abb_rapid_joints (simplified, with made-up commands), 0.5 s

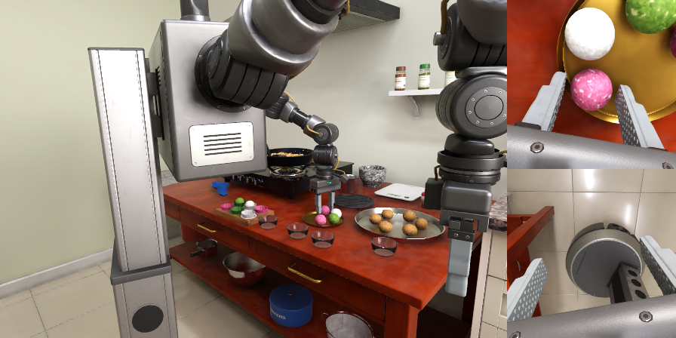R joints -17 117 -8 141 -53 -2 18, 281 -462 224, 1 1 -100, -82 -57 -1, 92. L joints 82 27 -115 81 -61 -3 -118, 550 258 31, 0 0 -100, -99 -13 0, 50. Torso joints 790. Base. Camera -104 -727 451, 34 91 -21, 93 -36 -4
T_ROB_R: MoveAbsJ [-16.7,117.3,-8.0,141.4,-52.9,-2.5,18.1], v10, fine, tool0;
T_ROB_R: g_MoveTo 92.2;
T_ROB_L: MoveAbsJ [81.8,27.3,-115.0,80.6,-60.7,-2.6,-118.3], v10, fine, tool0;
T_ROB_L: g_MoveTo 49.8;
Set_torso [790.1];
Set_base [0.0,0.0,0.0];

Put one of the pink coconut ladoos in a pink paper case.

T_ROB_L: MoveAbsJ [81.7,27.3,-115.0,80.4,-60.5,-2.7,-118.4], v10, fine, tool0;
T_ROB_L: g_MoveTo 45.8;
Set_base [-0.1,0.0,0.0];
